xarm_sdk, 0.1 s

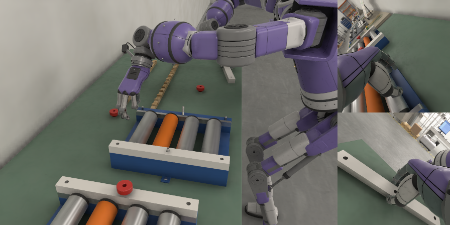R 298 -253 821, 0 0 -100, -97 -24 0, 25, tips 15 26 124, 20 67 125, 4 66 125, -12 65 122. L 576 405 898, -2 0 -100, -20 -98 1, 48, tips 15 -16 124, 24 -79 125, 7 -79 125, -10 -41 66. Base. Camera 303 1131 1345, 18 -84 -51, -98 -21 1
right.set_servo_cartesian([297.8, -253.2, 820.9, 179.9, -0.2, -75.9])
right.set_gripper_position(221)
right.move_thumb(15.2, 26.5, 124.0)
right.move_index(20.5, 66.6, 124.9)
right.move_middle(3.7, 66.3, 124.9)
right.move_ring(-12.5, 65.5, 121.9)
left.set_servo_cartesian([575.9, 404.9, 897.6, 179.6, 1.0, -11.7])
left.set_gripper_position(429)
left.move_thumb(15.0, -15.7, 124.3)
left.move_index(23.8, -78.8, 125.4)
left.move_middle(6.5, -79.4, 125.2)
left.move_ring(-9.6, -40.6, 65.9)
base.move(0.0, 0.0, 0.0)

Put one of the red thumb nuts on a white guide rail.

right.set_servo_cartesian([297.8, -253.3, 821.0, 179.9, -0.2, -75.9])
right.set_gripper_position(89)
right.move_thumb(14.5, 44.5, 119.0)
right.move_index(20.2, 56.5, 122.1)
right.move_middle(4.1, 61.4, 123.3)
right.move_ring(-12.0, 61.7, 120.9)
left.set_servo_cartesian([617.2, 361.9, 885.1, 179.8, 0.5, -14.5])
left.set_gripper_position(397)
left.move_thumb(15.0, -18.7, 123.9)
left.move_index(23.7, -76.0, 125.3)
left.move_middle(6.5, -76.7, 125.1)
left.move_ring(-9.6, -40.6, 64.9)
base.move(0.0, 0.1, 0.0)
